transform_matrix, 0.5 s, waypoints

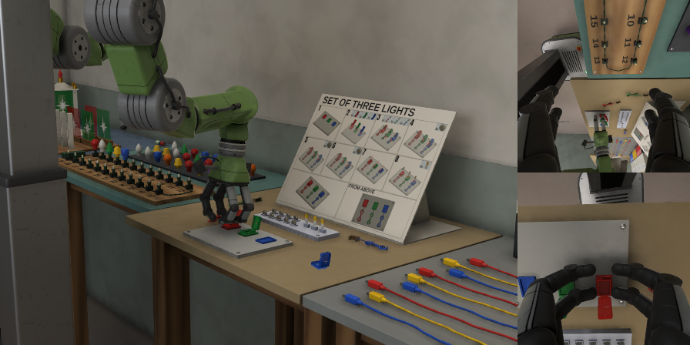R 330 -94 21, -14 1 -99, 9 100 0, 19, tips 18 -17 130, 18 18 131, -18 17 130, -18 -18 130. L 401 261 200, -6 -37 -93, 99 -14 -1, 126, tips 18 74 147, 18 -74 147, -18 -74 147, -18 74 147. Base. Camera -715 -1334 489, 66 72 -21, 73 -68 0
right matrix: -0.987 0.089 -0.137 0.330 0.088 0.996 0.012 -0.094 0.137 -0.001 -0.991 0.021; gripper: 0.019; thumb: 0.018 -0.017 0.130; index: 0.018 0.018 0.131; middle: -0.018 0.017 0.130; ring: -0.018 -0.018 0.130
left matrix: 0.128 0.990 -0.057 0.401 0.920 -0.140 -0.367 0.261 -0.372 -0.006 -0.928 0.200; gripper: 0.126; thumb: 0.018 0.074 0.147; index: 0.018 -0.074 0.147; middle: -0.018 -0.074 0.147; ring: -0.018 0.074 0.147
base: 0.000 0.000 0.000

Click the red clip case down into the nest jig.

right matrix: -0.987 0.091 -0.136 0.330 0.090 0.996 0.011 -0.094 0.137 -0.002 -0.991 0.022; gripper: 0.003; thumb: 0.018 -0.011 0.131; index: 0.018 0.008 0.131; middle: -0.018 0.008 0.131; ring: -0.018 -0.009 0.131
left matrix: 0.127 0.990 -0.057 0.401 0.920 -0.140 -0.367 0.261 -0.371 -0.006 -0.929 0.200
